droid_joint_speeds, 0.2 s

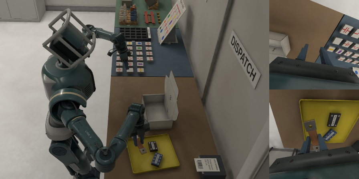R joints 75 60 -76 124 -105 102 -49, 384 -272 1005, 7 -19 -98, 94 34 0, 26. L joints 66 79 -53 133 -95 94 -129, 366 309 1077, 25 -1 -97, 0 100 0, 40. Torso joints 452. Base. Camera 241 -1133 2125, 10 75 -66, 99 -10 3

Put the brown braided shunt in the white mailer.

[0.19, -0.39, 0.05, -0.16, 0.04, 0.07, -0.76, 0.82, 0.00, 0.00, 0.00, 0.00, 0.00, 0.00, 0.00, 0.64, 0.000, 0.000, 0.000, 0.00]
